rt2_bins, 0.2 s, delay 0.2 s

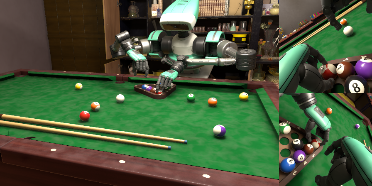R 608 -63 118, 0 0 -100, 7 100 0, 36, tips 15 12 124, 16 82 126, 7 44 74, -9 41 66, -21 39 60. L 589 45 33, 37 -20 -91, -93 -2 -37, 22, tips 15 -21 124, 15 -71 125, 7 -44 63, -10 -42 56, -22 -41 51. Base. Camera 1673 615 396, -80 -52 -29, -54 84 -2

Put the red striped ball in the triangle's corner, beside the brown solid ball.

0 128 128 128 128 128 128 160 128 128 128 128 128 128 128 128 128 128 128 128 128 128 128 127 128 133 128 128 128 188 128 130 128 128 126 128 128 128 128 128 128 128 128 128 128 128 128 128
